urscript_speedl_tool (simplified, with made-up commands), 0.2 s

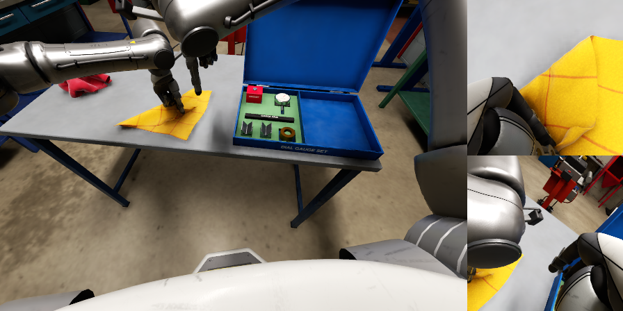R -85 248 435, 0 100 0, 11 0 99, 74, tips 9 -10 133, 17 112 134, 6 47 80, -11 43 72. L -195 425 514, 35 85 -38, 59 -52 -62, 0, tips 17 -42 135, 18 -56 136, 7 -49 68, -11 -47 60. Base. Head -8 54. Camera 1270, 0 81 59, 100 0 0

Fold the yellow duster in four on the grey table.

right: speedl(in_tool([0.000, 0.000, 0.000, 0.00, 0.00, 0.00]), a=5)
right: rq_move(73)
right: set_thumb([0.000, 0.000, 0.000])
right: set_index([0.000, 0.000, 0.000])
right: set_middle([0.000, 0.000, 0.000])
right: set_ring([0.000, 0.000, 0.000])
left: speedl(in_tool([0.000, 0.010, -0.117, 0.21, 0.01, 0.00]), a=5)
left: rq_move(255)
left: set_thumb([0.000, 0.000, 0.000])
left: set_index([0.000, 0.000, 0.000])
left: set_middle([0.000, 0.000, 0.000])
left: set_ring([0.000, 0.000, 0.000])
set_base([0.000, 0.000, 0.00])
set_head([0.00, 0.00])
